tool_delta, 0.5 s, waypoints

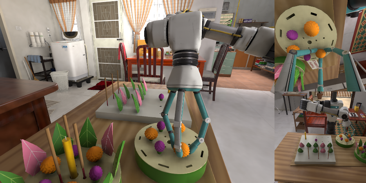R 108 254 272, -4 94 -34, 54 -26 -80, 28, tips 0 -18 198, 17 12 199, -19 12 199. Camera 1105, 0 35 94, 100 0 0

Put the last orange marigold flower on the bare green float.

R500500501500500500506t500497500i503502500m497502500
